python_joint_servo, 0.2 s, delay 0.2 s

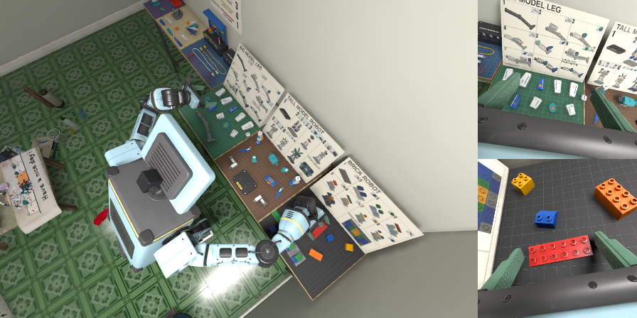R joints 119 42 -103 59 -129 88 108, 651 -547 18, 6 -72 -69, -100 -9 0, 110. L joints 108 52 -33 122 -124 102 46, 555 301 322, 82 -1 -58, -1 -100 0, 110. Torso joints 328. Base. Camera 313 -361 1223, 18 30 -94, 81 -58 -4
right.servo_j([2.077, 0.735, -1.800, 1.030, -2.252, 1.534, 1.886])
right.gripper.move(0.110)
left.servo_j([1.880, 0.912, -0.580, 2.134, -2.157, 1.776, 0.806])
left.gripper.move(0.110)
torso.move(0.328)
base.move(0.000, 0.000, 0.000)

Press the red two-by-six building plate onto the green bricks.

right.servo_j([2.076, 0.733, -1.802, 1.025, -2.252, 1.537, 1.880])
right.gripper.move(0.070)
